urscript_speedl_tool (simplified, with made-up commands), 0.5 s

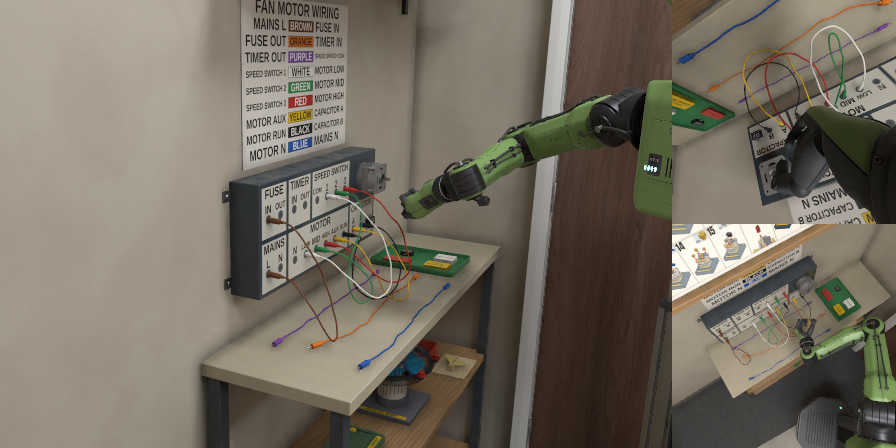R 205 370 1697, -17 -6 98, -68 73 -7, 12, tips 18 28 106, 18 65 107, 7 44 74, -10 40 66. Base. Camera 647, 1 25 97, 100 -2 0

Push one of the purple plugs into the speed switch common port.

speedl(in_tool([0.162, -0.064, 0.087, 0.39, -0.01, 0.27]), a=5)
rq_move(224)
set_thumb([0.000, 0.000, 0.000])
set_index([0.000, 0.000, 0.000])
set_middle([0.000, 0.000, 0.000])
set_ring([0.000, 0.000, 0.000])
set_base([0.000, 0.000, 0.000])
